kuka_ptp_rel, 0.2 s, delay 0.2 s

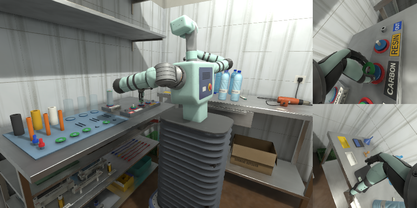R joints 110 139 -80 135 -140 119 -146, 269 -506 313, 0 0 -100, 50 -87 1, 81, tips 13 -10 103, 18 89 104, 3 90 105. L joints 78 25 -69 93 68 -77 74, 500 -84 79, 0 -2 -100, -82 58 -1, 39, tips 13 -13 105, 20 -64 105, 5 -65 105. Torso joints 252. Base. Camera -337 857 393, 56 -78 -26, -81 -59 3

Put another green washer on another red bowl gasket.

L: PTP_REL {A1 -0.96, A2 -0.55, A3 -0.43, A4 -0.88, A5 -1.41, A6 1.06, A7 -0.48}
L: GRIP(24.1)
